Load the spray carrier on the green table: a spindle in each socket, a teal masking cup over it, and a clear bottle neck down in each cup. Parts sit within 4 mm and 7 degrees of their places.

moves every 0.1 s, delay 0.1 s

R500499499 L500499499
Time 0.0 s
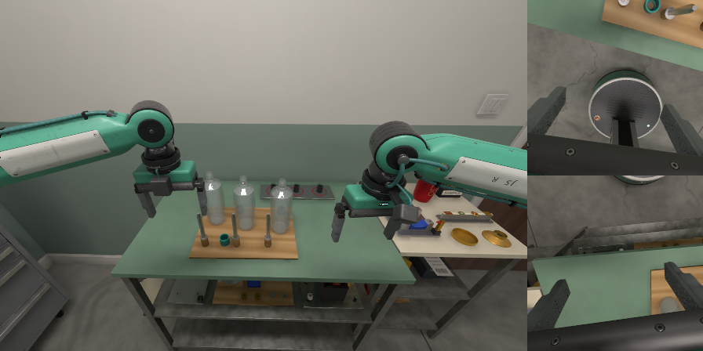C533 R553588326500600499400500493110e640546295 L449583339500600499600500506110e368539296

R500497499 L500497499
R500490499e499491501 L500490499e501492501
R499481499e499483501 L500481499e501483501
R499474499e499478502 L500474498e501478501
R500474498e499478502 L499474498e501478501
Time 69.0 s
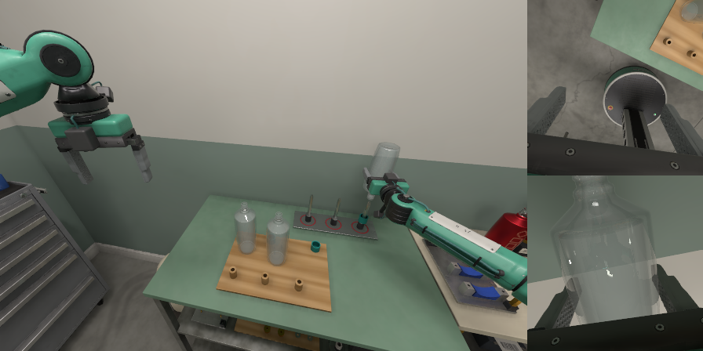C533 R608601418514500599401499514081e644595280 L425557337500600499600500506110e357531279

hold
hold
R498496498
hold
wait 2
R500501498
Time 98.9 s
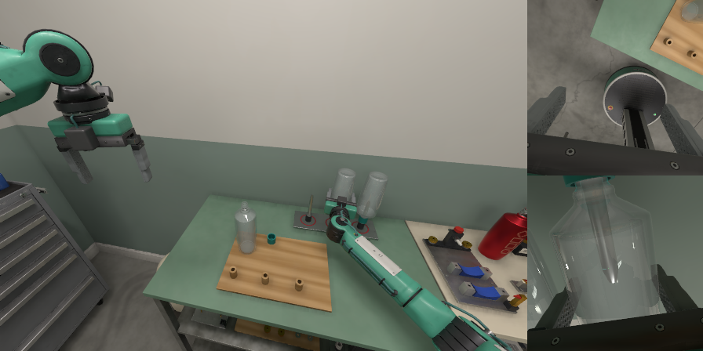C533 R580631422534500594406500534080e607631288 L425557337500600499600500506110e357531279

hold
R500499499499500500500
hold
hold
R500498499
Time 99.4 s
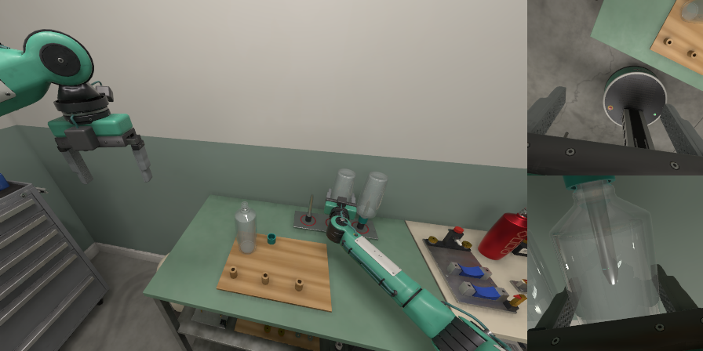C533 R581631423534500594406500534080e607631288 L425557337500600499600500506110e358531279

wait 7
R500498499500500500515
R500499499
hold
hold
hold
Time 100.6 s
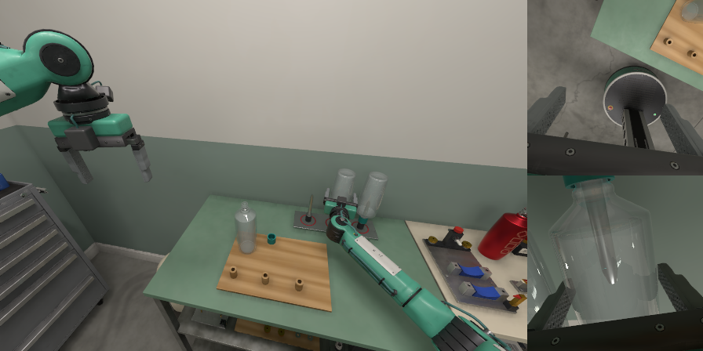C533 R581631423534501594406500534095e607631289 L425557337500600499600500506110e358531279

hold
hold
R499498494
R496497486
R492495476
R488492467
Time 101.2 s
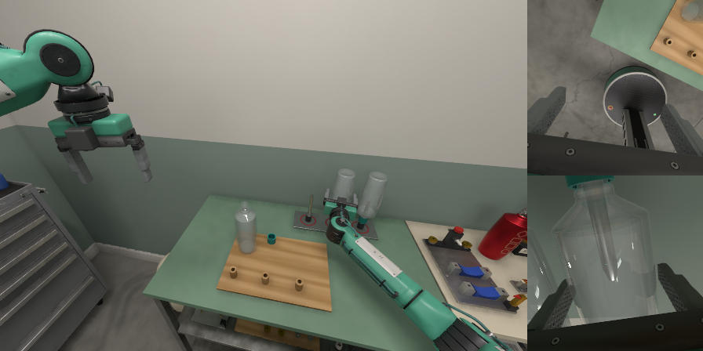C533 R580630420534501594406500534095e608632287 L425557337500600499600500506110e358531279

R480491466498498494500
R470492470493495484500e512496494
R466494478489492477500e514489503
R471496485487490473500e516484507
R474498489487489471500e516481509
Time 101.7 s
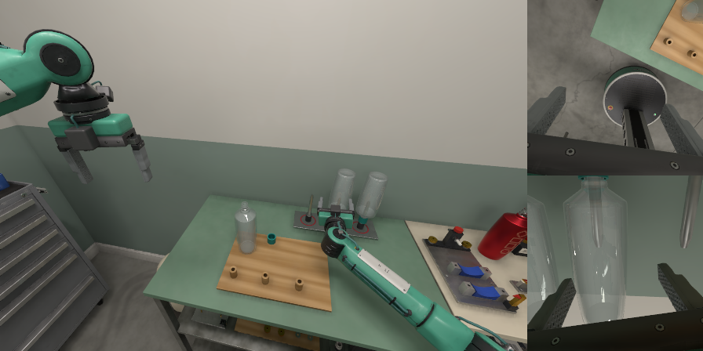C533 R568627406528504596406520527095e614632282 L425557337500600499600500506110e358531279

R476498490488488471500
R477499490488487472500
R477499490488487472500
R476499491489486471500
R477500492490486472500e509476516
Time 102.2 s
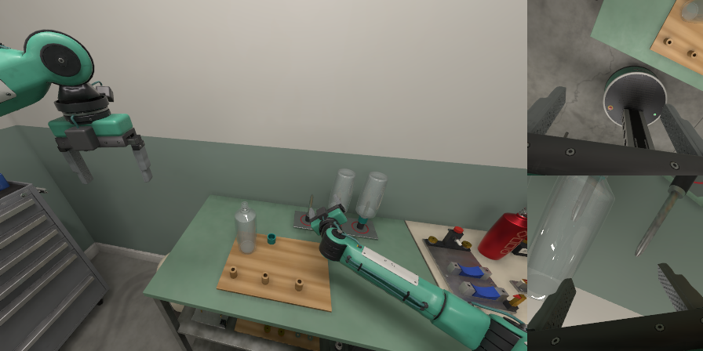C533 R555627400511516598427568497095e621622286 L425557337500600499600500506110e357531279

R477501493491485472500e508474517
R477501493491484472500
R477502494492483473500
R477503494492482473500
R477504495493482473500
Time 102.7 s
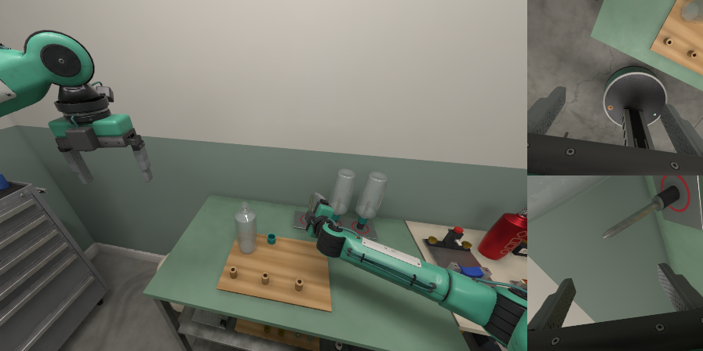C533 R543628397495530595474592470095e625609294 L425557337500600499600500506110e357531279

R478504496494481473500
R478505496494480474500
R479506496494480474500
R479507497495479475500
R480508498495478475500
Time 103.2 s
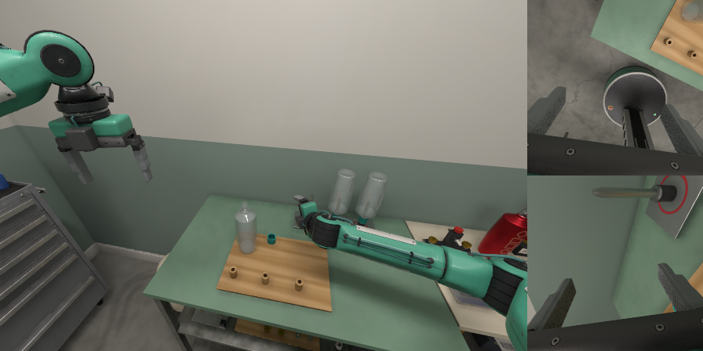C533 R531631395482547587531586460095e624597303 L425557337500600499600500506110e357531279

R481509498495478476500e490470521
R482510497496477476500
R482511497496476477500
R483512497496475478500
R484512497496475478500
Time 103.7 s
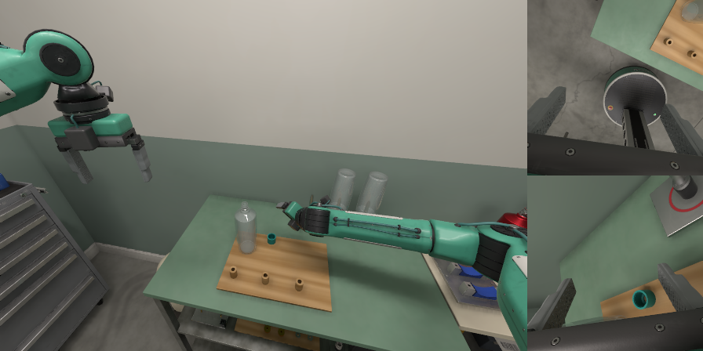C533 R522637394473563573577559478095e619582313 L425557337500600499600500506110e358530279

R486513498497474478500
R486513497497474479500
R487514497497473480500
R488514497497473481500
R489515497497473482500
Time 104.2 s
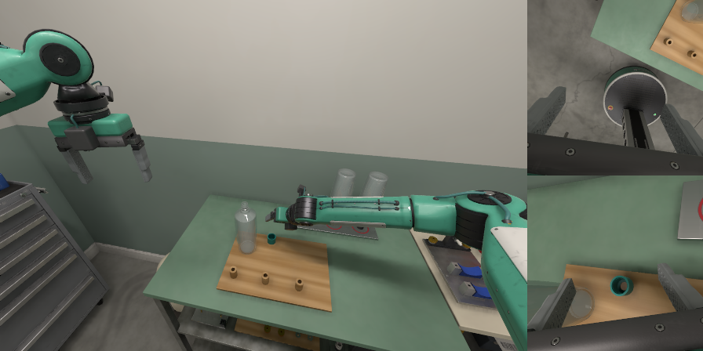C533 R514644393470578554595525517095e609568322 L425557337500600499600500506110e358530279

R489517496497474483500
R490520497497476485500
R492520498497482489500
R495519498498489494500
R498513498
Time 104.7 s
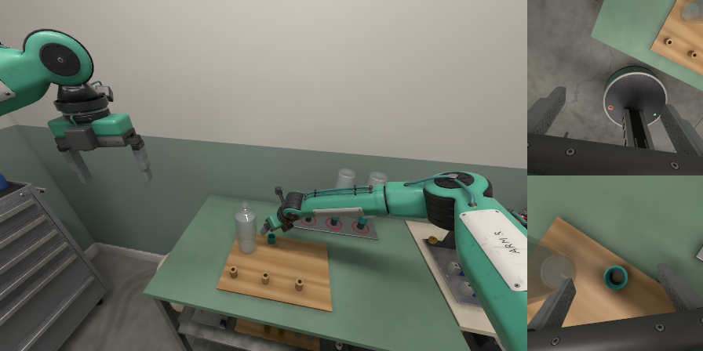C533 R509654392474589537583501556095e596563328 L425557337500600499600500506110e358530279

R500505498500499499500
hold
hold
hold
hold
hold
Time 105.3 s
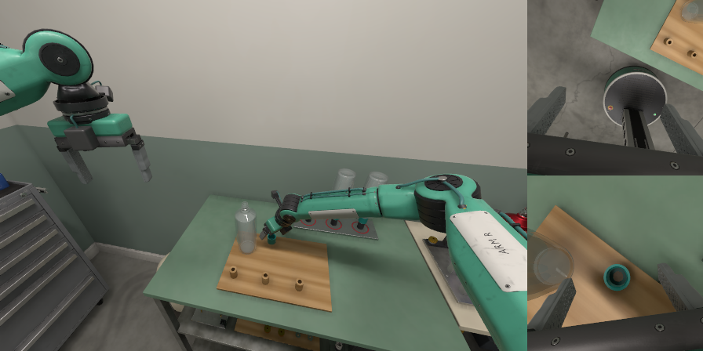C533 R508657392474590535581500559095e594565329 L425557337500600499600500506110e358530279

R501500500
hold
R501500499
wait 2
R500504499500500500460
R500511498
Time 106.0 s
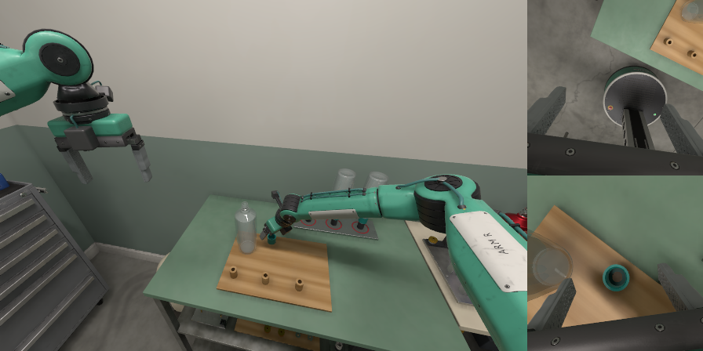C533 R508658392474590535581500559094e594565329 L425557337500600499600500506110e358531279

R500518498
R501521499
R501518499
R500512499
R500505499
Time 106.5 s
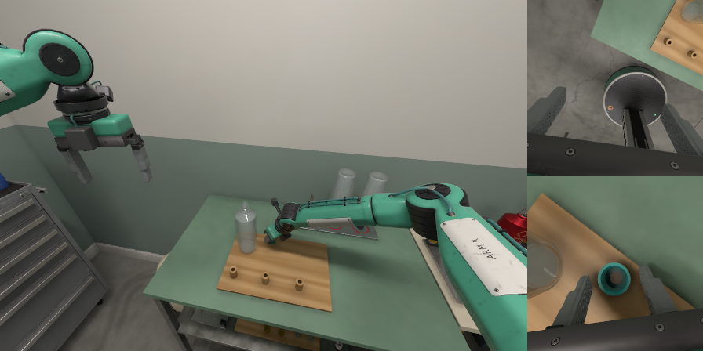C533 R508667392474590535581500559055e592571329 L425557337500600499600500506110e358530279

hold
R501499499
hold
R501499499500500500474
hold
hold
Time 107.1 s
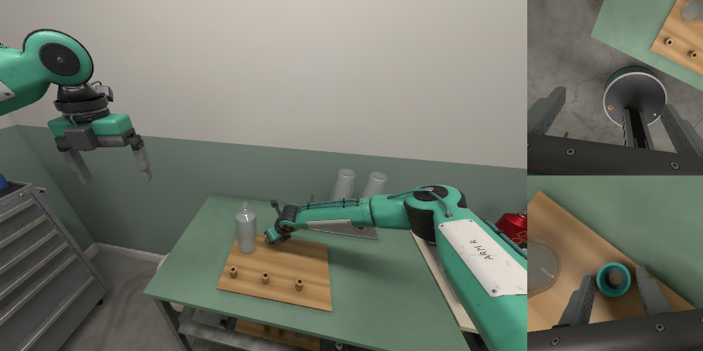C533 R508668392474590535581500559037e592572329 L425557337500600499600500506110e358530279

hold
R500498499
R500491499500500500494
R501483499e501490501
R503471499500502500500e505482500
R506462499500506500500e508478499
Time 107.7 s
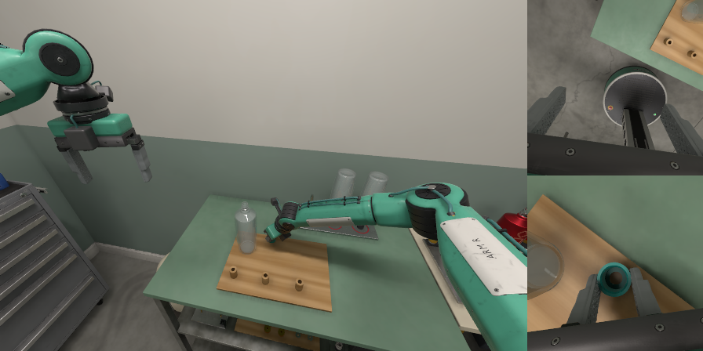C533 R508665392475590535581500559034e592570329 L425557336500600499600500506110e358530279

R511454501500511500500e510474498
R515452503500516500500e510474497
R518452506500519500500e509472496
R520454508500519500500
R522455511500519500500
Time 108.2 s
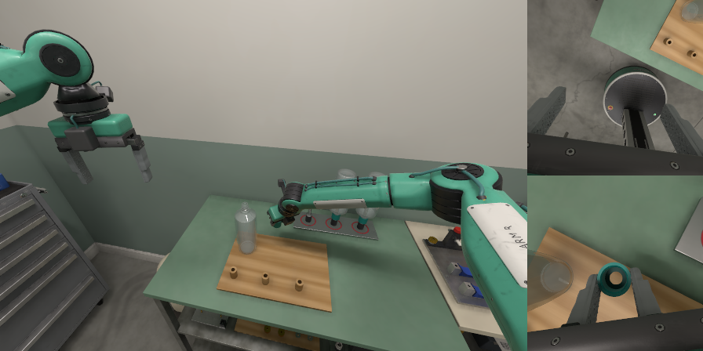C533 R514643394483590540592500540034e598556328 L425557337500600499600500506110e358531279

R524456514500520500500
R527459517500520500500
R529464520499520500500e501484497
R533472524499519500500e498488499
R537481527500519500500e497492500
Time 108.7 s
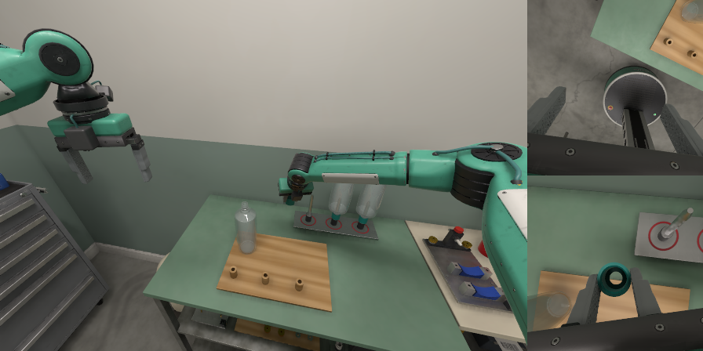C533 R527621402498590543600500505034e601545325 L425557337500600499600500506110e358530279

R539494529500520500500e495501502
R539505529500519500500
R536514526500516499500
R530518523501511499500
R521517516501507500500
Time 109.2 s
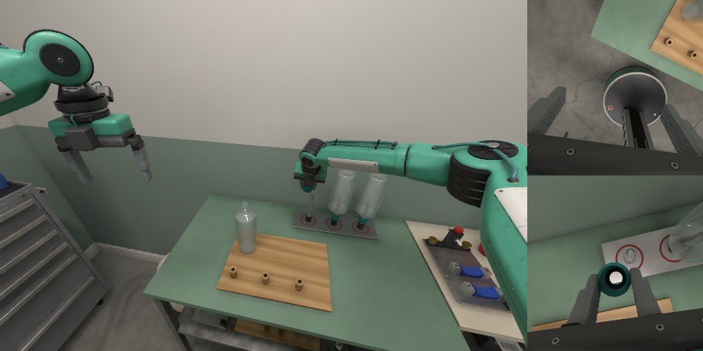C533 R545620417512590541596500473034e599546326 L425557337500600499600500506110e358531279

R513513508
R506506503
hold
hold
hold
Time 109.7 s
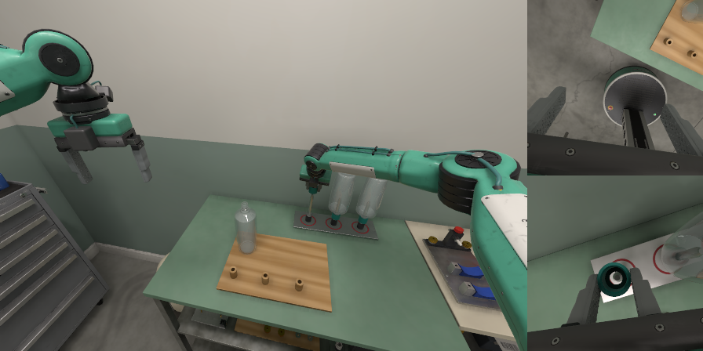C533 R552625422515590541594500467034e598551327 L425557336500600499600500506110e358530279

hold
hold
R500499498
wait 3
R501503498
R502506497
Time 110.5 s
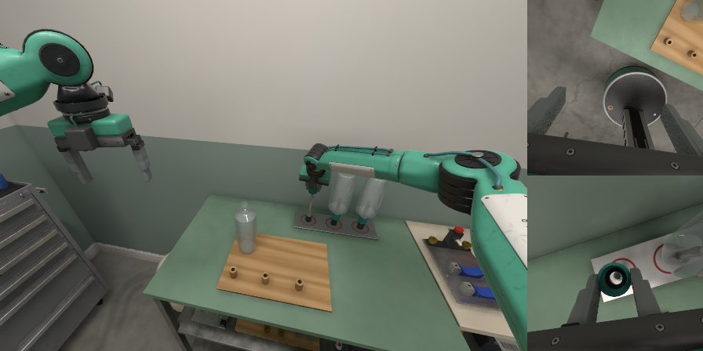C533 R551626422515590541594500467034e598550327 L425557336500600499600500506110e358531279

R502508497
R502508499
R501510499
R500512499
R500519499e493510503
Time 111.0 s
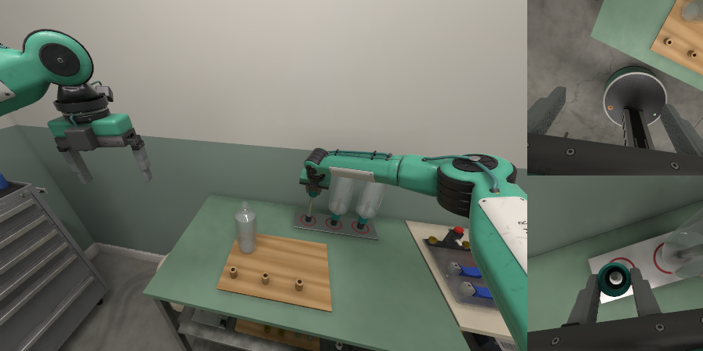C533 R552630421514590541594500467034e599553327 L425557336500600499600500506110e358531279

R501527499e491513504
R501534499
R501537498
R501535498
R501531499
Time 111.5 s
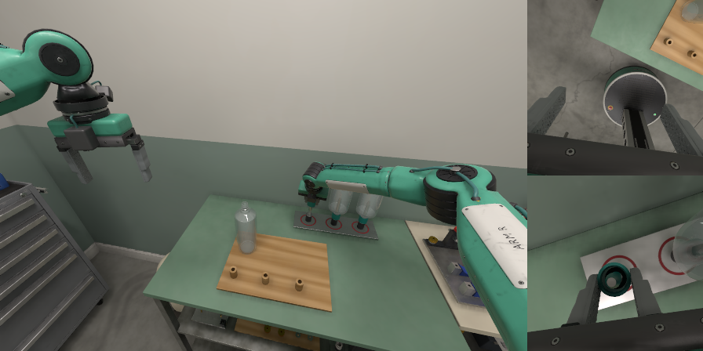C533 R552645421514590541594500467034e596560328 L425557336500600499600500506110e358530279

R501523498
R501516498
R501511498
R501507498
R501503498
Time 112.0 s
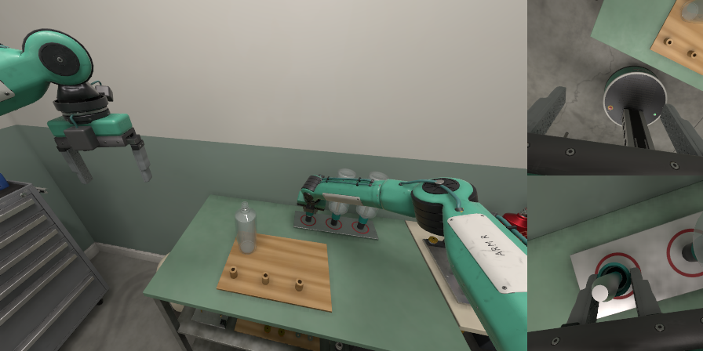C533 R552657422514590541594500467034e594568329 L425557336500600499600500506110e358530279

hold
R502502498
hold
R501499499500500500500
hold
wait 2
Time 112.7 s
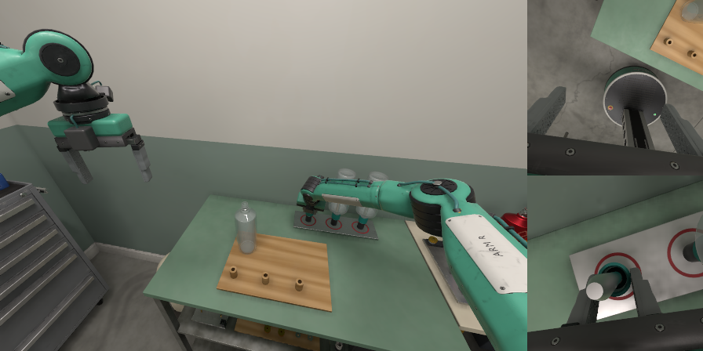C533 R552657422515590542594500467034e593568329 L425557337500600499600500506110e358531279

R501499499500500500540
R501499499500500500540
R501499499500500500540
R500499499500500500534
hold
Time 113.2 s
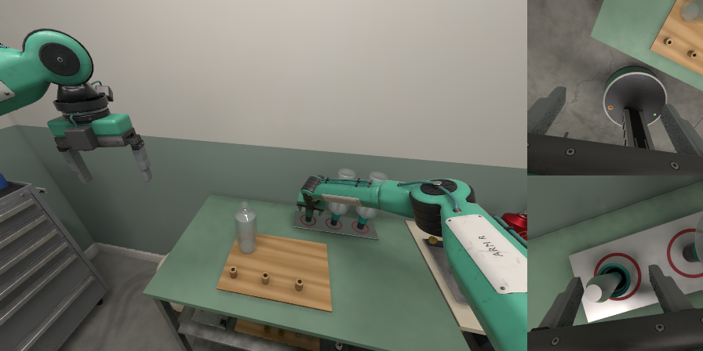C533 R552657422515590541594500467087e593568329 L425557336500600499600500506110e358530279

hold
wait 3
R501494498
R501487497
R500477492502499500500
R497470484504498499500
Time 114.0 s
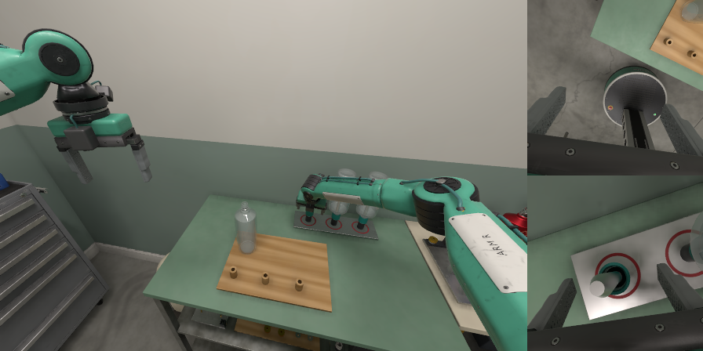C533 R552654421515590542594500467094e594567329 L425557336500600499600500506110e358530279

R494468478508496498500
R492471474512493496500e521476491
R492476473515490496500e521480490
R492480474516489496500
R491483474515489497500
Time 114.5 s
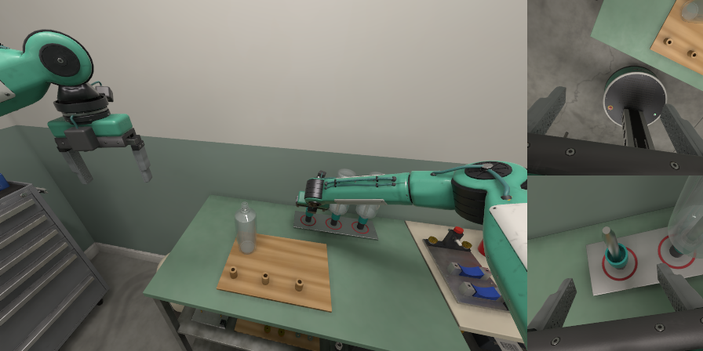C533 R549640410513579560598500479094e606555324 L425557337500600499600500506110e358530279

R490484475515488498500
R491487474515488499500
R491489472515487499500
R489491472514487500500
R488494472514487500500
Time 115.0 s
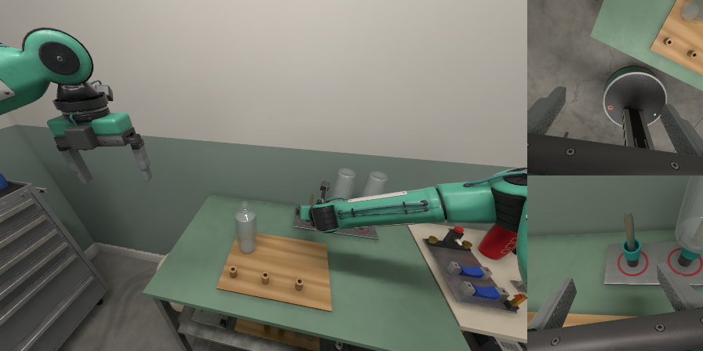C533 R543633396499559580600500501094e617554318 L425557337500600499600500506110e358530279

R488498472514486501500
R487500472514485502500
R487502473513485503500e514519488
R486504474512485503500
R484506475512485503500
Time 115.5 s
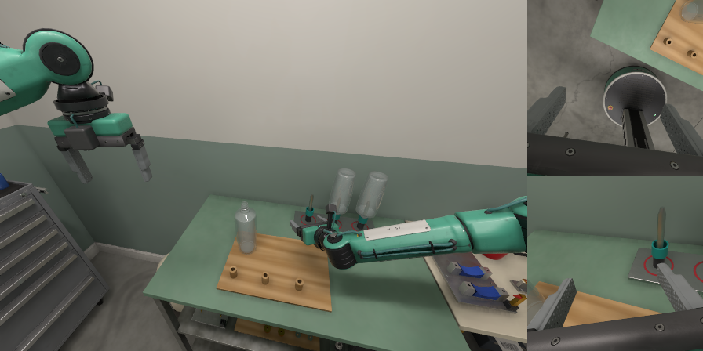C533 R536633382475539589596501526094e627563311 L425557337500600499600500506110e357531279

R482508476511484504500
R481509478511484504500
R479509480510483505500
R476508483509483505500e499520497
R475508486509483505500e495519500
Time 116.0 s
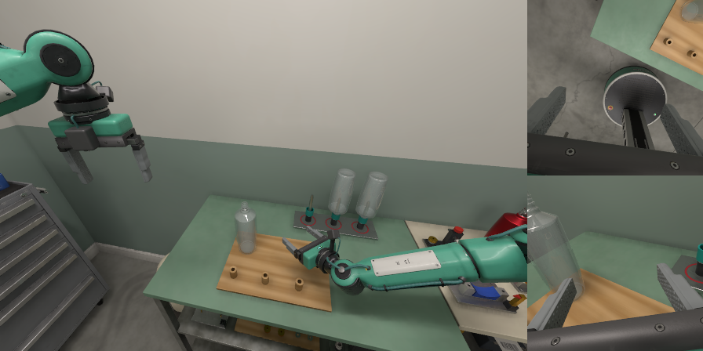C533 R526638371448519583585501553094e631575305 L425557337500600499600500506110e357531279

R473508489508483506500e492518503
R472508490507483506500e489518505
R470506494506484505500e483516510
R469507497505486504500e479513514
R473505501503491503500
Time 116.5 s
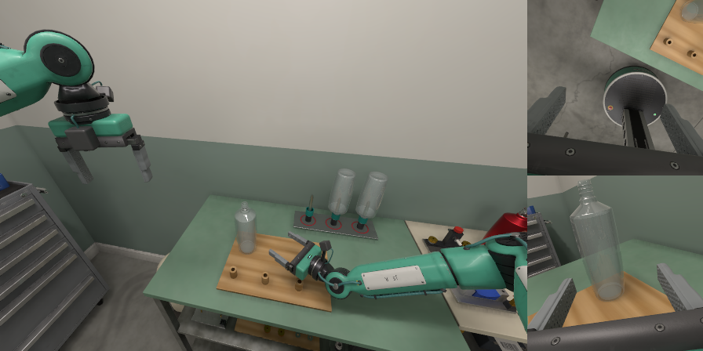C533 R511642367425503566566500575094e626584307 L425557337500600499600500506110e357531279

R480503504502496502500
R489500503
R496499501
R500498499500500500500
hold
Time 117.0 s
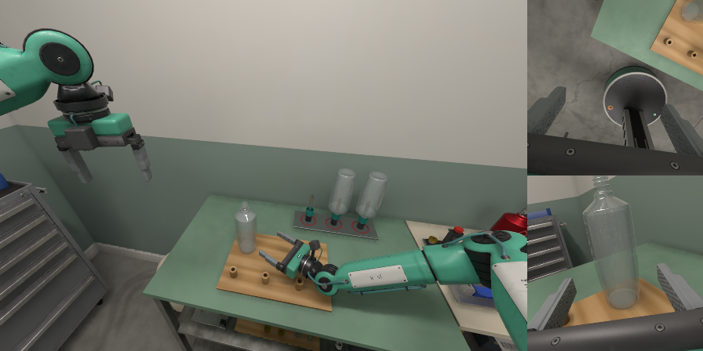C533 R504643368421500561561500579094e620588311 L425557337500600499600500506110e358530279

R500499499500500500514
R495499503
R490498507
R481497513
R473497519
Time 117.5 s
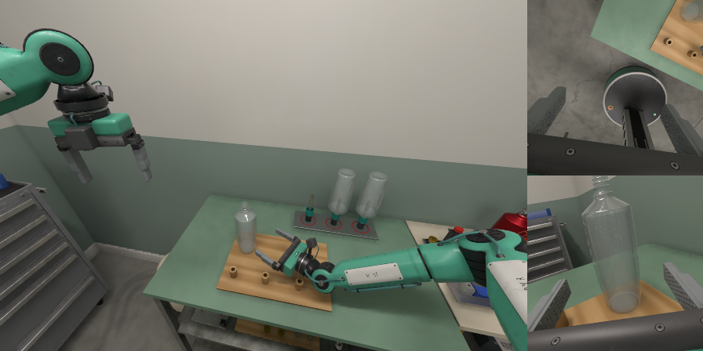C533 R501643370421500561561500579108e618588313 L425557337500600499600500506110e358530279

R466497524e466503519
R463498527e462502520
R465499526
R470499523
R479499517
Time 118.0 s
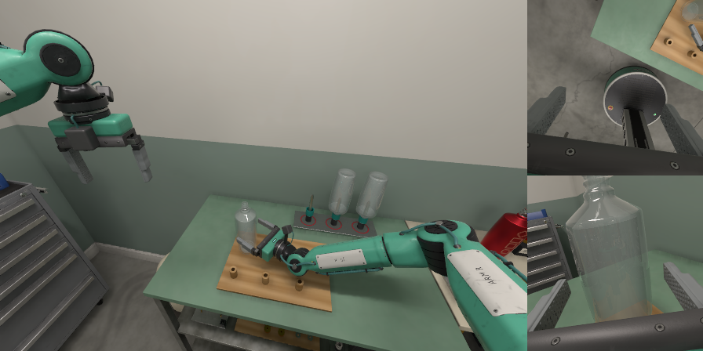C533 R483643383421500561561500579108e602590321 L425557337500600499600500506110e358531279

R486499511
R493499505
hold
hold
hold
hold
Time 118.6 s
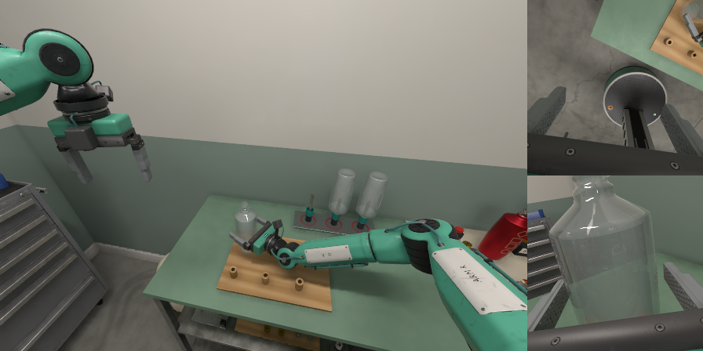C533 R478643388421500561561500579108e594592324 L425557337500600499600500506110e358530279

hold
R502499499
hold
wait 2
R500499499500500500460
R500499498500500500460
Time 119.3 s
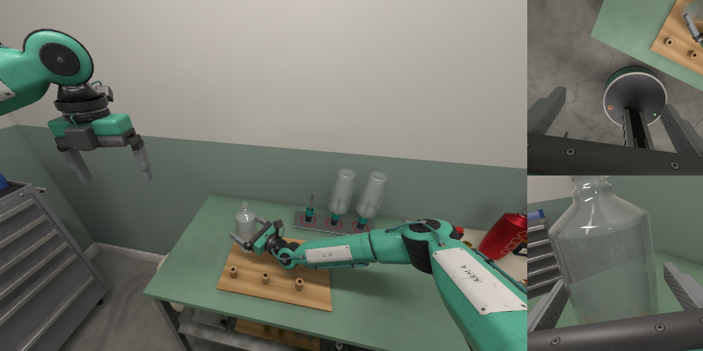C533 R478643388421500561561500579108e594592323 L425557337500600499600500506110e358530279

R500498498500500500462
hold
hold
R501497499
R501491499
R502482500499500501500
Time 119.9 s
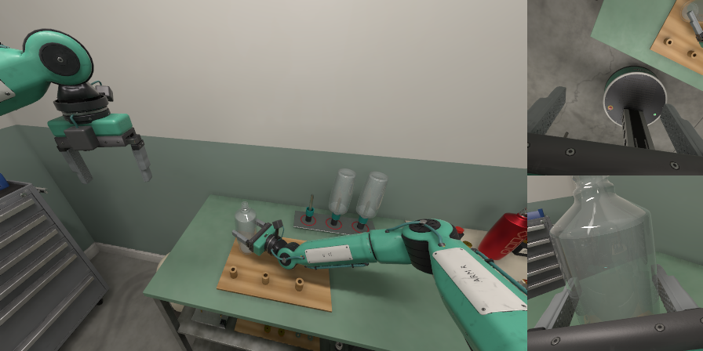C533 R478643387421500561561500579081e595592323 L425557337500600499600500506110e358530279

R508470502497501504500e510485501
R515462504494503508500e516483499
R521460506488507514500e520488495
R523462507483509520500e520497492
R523465508481510524500e517501492
